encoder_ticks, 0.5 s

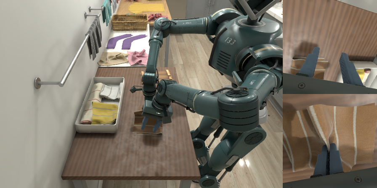R joints 90 7 -122 86 -88 58 -101, 432 -3 55, 1 1 -100, -1 -100 -1, 3. L joints 109 54 -125 123 -110 62 -17, 438 226 174, 32 1 -95, 95 -1 32, 41. Torso joints 455. Base. Camera 459 842 819, 1 -80 -61, -100 0 -2
3071,2130,664,3030,1042,2706,902,3,3289,2660,631,3444,798,2756,1859,41,455,0,0,2048

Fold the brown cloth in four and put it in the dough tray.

3176,2168,723,3102,1098,2783,990,0,3289,2659,631,3444,798,2756,1859,41,455,0,0,2048
